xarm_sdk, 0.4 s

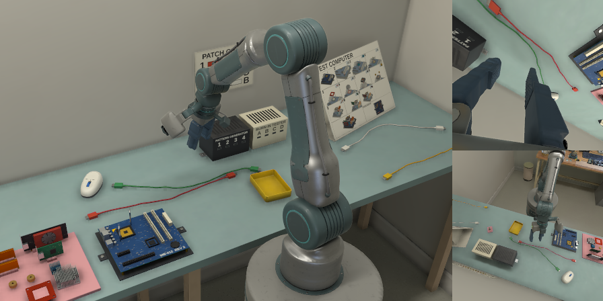R 515 184 997, 24 17 -95, -61 79 -2, 49. Base. Camera -842 513 1909, 79 -25 -56, -29 -96 2
arm.set_servo_cartesian([514.6, 183.5, 997.5, -179.0, 17.2, -141.9])
arm.set_gripper_position(458)
base.move(0.0, 0.0, 0.0)

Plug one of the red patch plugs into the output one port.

arm.set_servo_cartesian([495.8, 302.7, 981.0, -175.9, 18.4, -118.3])
arm.set_gripper_position(401)
base.move(0.1, 0.2, 0.0)
